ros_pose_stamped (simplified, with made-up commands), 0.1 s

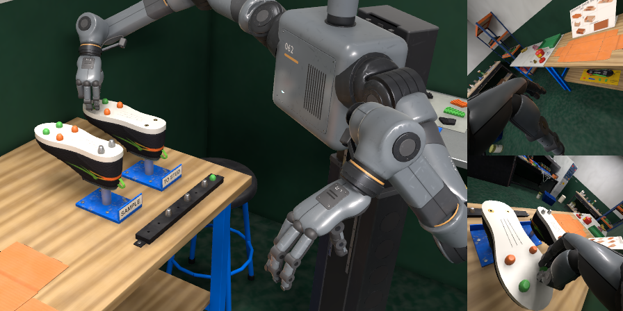R 450 -565 195, -1 0 -100, 46 89 0, 9, tips 16 32 124, 24 56 125, 6 60 125, -14 43 56. L 411 472 383, 0 0 -100, -100 0 0, 96, tips 17 13 122, 29 -106 123, 6 -107 125, -18 -107 121. Base. Camera 879 1078 978, -42 -77 -49, -89 45 5
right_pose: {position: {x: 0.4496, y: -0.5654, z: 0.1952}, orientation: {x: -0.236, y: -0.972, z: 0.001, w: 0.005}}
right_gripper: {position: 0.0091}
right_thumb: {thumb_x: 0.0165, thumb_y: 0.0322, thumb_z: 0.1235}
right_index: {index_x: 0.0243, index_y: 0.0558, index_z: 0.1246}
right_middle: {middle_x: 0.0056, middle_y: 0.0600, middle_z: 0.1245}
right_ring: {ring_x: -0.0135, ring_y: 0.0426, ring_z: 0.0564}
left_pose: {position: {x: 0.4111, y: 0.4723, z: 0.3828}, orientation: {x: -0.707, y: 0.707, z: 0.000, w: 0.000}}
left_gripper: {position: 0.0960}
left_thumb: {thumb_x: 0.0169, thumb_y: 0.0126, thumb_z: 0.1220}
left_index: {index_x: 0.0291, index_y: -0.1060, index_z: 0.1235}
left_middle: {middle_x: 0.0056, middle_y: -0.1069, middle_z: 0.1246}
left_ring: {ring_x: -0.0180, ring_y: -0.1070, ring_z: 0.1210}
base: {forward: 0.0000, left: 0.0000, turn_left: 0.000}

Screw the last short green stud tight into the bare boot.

right_pose: {position: {x: 0.4510, y: -0.5654, z: 0.1972}, orientation: {x: -0.273, y: -0.962, z: 0.002, w: 0.000}}
right_gripper: {position: 0.0108}
right_thumb: {thumb_x: 0.0166, thumb_y: 0.0311, thumb_z: 0.1236}
right_index: {index_x: 0.0243, index_y: 0.0566, index_z: 0.1245}
right_middle: {middle_x: 0.0056, middle_y: 0.0615, middle_z: 0.1245}
right_ring: {ring_x: -0.0134, ring_y: 0.0422, ring_z: 0.0567}
left_pose: {position: {x: 0.4124, y: 0.4723, z: 0.3823}, orientation: {x: -0.707, y: 0.707, z: 0.000, w: 0.000}}
base: {forward: 0.0001, left: 0.0000, turn_left: 0.000}
